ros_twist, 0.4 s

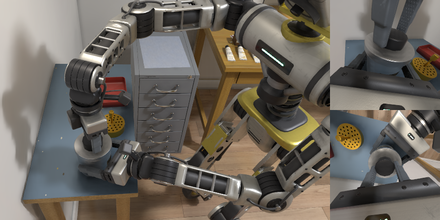R 555 -99 112, 0 0 -100, -2 100 0, 50. L 556 -102 44, 61 -75 -26, -78 -63 0, 87. Base. Camera 664 349 695, -41 -57 -71, -86 49 10

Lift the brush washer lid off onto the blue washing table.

right_twist: {linear: {x: -0.001, y: 0.000, z: 0.002}, angular: {x: -0.01, y: 0.01, z: 0.42}}
right_gripper: {position: 0.040}
left_twist: {linear: {x: 0.000, y: 0.000, z: 0.000}, angular: {x: 0.00, y: 0.00, z: 0.00}}
left_gripper: {position: 0.077}
cmd_vel: {linear: {x: 0.000, y: 0.000}, angular: {z: 0.000}}
